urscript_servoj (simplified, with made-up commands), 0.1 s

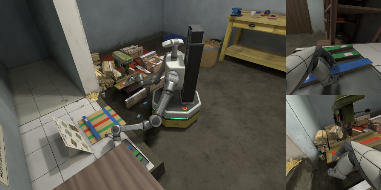R joints 22 16 -46 117 -31 -103 132, 599 -127 113, 73 26 -64, 31 -95 -3, 16, tips 15 28 134, 17 73 135, 6 47 81, -11 43 72. L joints 19 45 4 65 -9 -89 138, 520 820 40, 37 46 -80, 77 -64 -1, 39, tips 14 -23 134, 25 -78 136, 7 -78 135, -10 -43 72. Torso joints 136. Base. Camera 170 1427 1159, 12 -78 -61, -99 -10 -5
right: servoj([0.3753, 0.2752, -0.8077, 2.0454, -0.5418, -1.7978, 2.2956])
right: rq_move(216)
right: set_thumb([0.015, 0.028, 0.134])
right: set_index([0.017, 0.073, 0.135])
right: set_middle([0.006, 0.047, 0.081])
right: set_ring([-0.011, 0.043, 0.072])
left: servoj([0.3248, 0.7837, 0.0642, 1.1311, -0.1589, -1.5587, 2.4032])
left: rq_move(159)
left: set_thumb([0.014, -0.023, 0.134])
left: set_index([0.025, -0.078, 0.136])
left: set_middle([0.007, -0.078, 0.135])
left: set_ring([-0.010, -0.043, 0.072])
set_torso([0.136])
set_base([0.000, 0.000, 0.0000])

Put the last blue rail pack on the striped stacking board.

right: rq_move(217)
right: set_thumb([0.015, 0.027, 0.134])
right: set_index([0.016, 0.073, 0.135])
right: set_ring([-0.011, 0.044, 0.072])
left: servoj([0.3214, 0.7770, 0.0618, 1.1189, -0.1630, -1.5443, 2.4120])
left: rq_move(158)
left: set_thumb([0.014, -0.023, 0.135])
left: set_middle([0.007, -0.079, 0.135])
set_base([0.000, 0.000, -0.0003])
